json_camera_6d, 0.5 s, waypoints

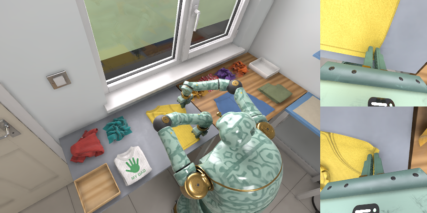R 176 -2 1321, -5 61 79, 83 -41 37, 6. L 253 201 1169, -5 61 79, 83 -42 37, 7. Base. Camera 1049, 5 -61 -79
{"right": {"position": [0.176, -0.002, 1.321], "rotation": [-0.549, -0.679, 0.488, 0.835, -0.409, 0.369], "gripper": 0.006}, "left": {"position": [0.253, 0.201, 1.169], "rotation": [-0.558, -0.674, 0.483, 0.828, -0.418, 0.374], "gripper": 0.007}, "base": [0.000, 0.000, 0.000]}

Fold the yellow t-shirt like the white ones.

{"right": {"position": [0.172, 0.002, 1.322], "rotation": [-0.552, -0.675, 0.489, 0.832, -0.413, 0.370], "gripper": 0.001}, "left": {"position": [0.249, 0.205, 1.170], "rotation": [-0.556, -0.671, 0.491, 0.830, -0.414, 0.373], "gripper": 0.001}, "base": [-0.001, 0.000, 0.000]}
